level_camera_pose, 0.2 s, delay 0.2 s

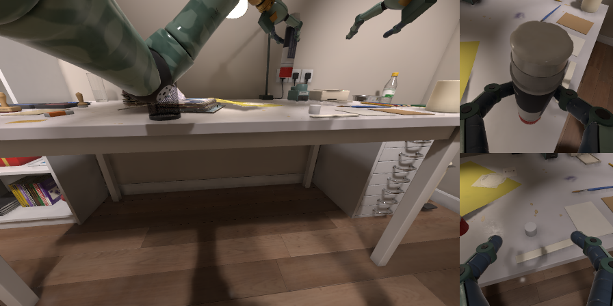R 271 -95 363, 11 42 90, 99 0 -12, 55, tips 0 -33 96, 0 33 97. L 148 -105 447, 73 49 48, 55 1 -84, 24, tips 0 16 95, 0 -19 93. Head 39 23. Camera 827, 0 39 92, 100 0 0
R568476341511542590599500488055t500500500i500500500 L537474362573549548555501416024t500500500i500500500 E500500

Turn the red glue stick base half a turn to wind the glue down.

R568480341511542590599500488056 L537477362573549548555501416009t500466474i500544456
